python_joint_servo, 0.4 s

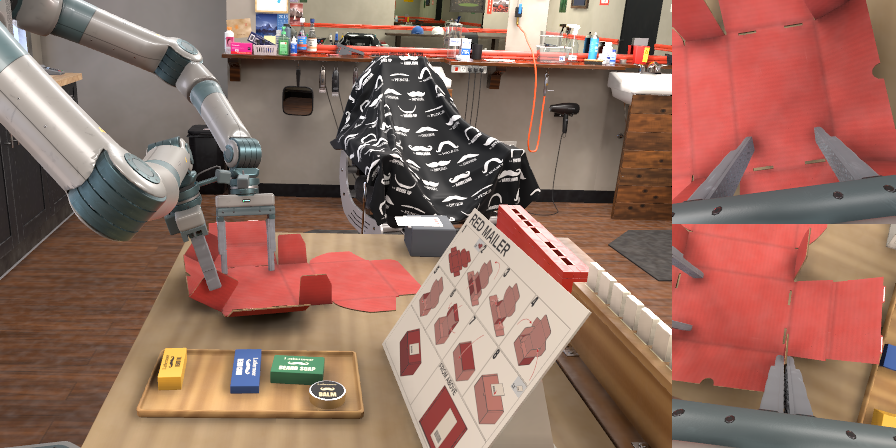R joints 45 34 -84 118 32 -87 82, 477 -126 68, 29 0 -96, 1 -100 1, 3. L joints 68 25 -111 86 78 -45 -25, 568 69 17, 1 -27 -96, -100 -2 0, 95. Torso joints 866. Base. Camera 397 -1377 594, 24 92 -31, 97 -24 3
right.servo_j([0.785, 0.602, -1.469, 2.065, 0.554, -1.524, 1.428])
right.gripper.move(0.003)
left.servo_j([1.193, 0.445, -1.930, 1.492, 1.355, -0.790, -0.428])
left.gripper.move(0.095)
torso.move(0.866)
base.move(0.000, 0.000, 0.000)

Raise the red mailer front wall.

right.servo_j([0.925, 0.440, -1.349, 1.491, 1.236, -1.608, 1.006])
right.gripper.move(0.000)
left.servo_j([1.171, 0.433, -1.935, 1.462, 1.360, -0.773, -0.460])
left.gripper.move(0.096)
torso.move(0.864)
